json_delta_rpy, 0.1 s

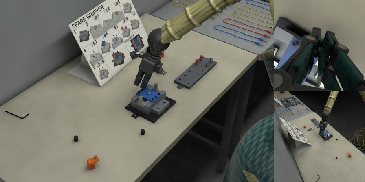R 789 -319 86, 28 10 -95, 31 -95 -1, 8. Base. Camera -110 747 1164, 51 -59 -63, -75 -66 0

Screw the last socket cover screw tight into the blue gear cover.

{"arm": {"position": {"x": -0.1, "y": -2.5, "z": 0.1}, "rotation": {"roll": 0.0, "pitch": -0.1, "yaw": -8.9}, "grip": 0.00}}
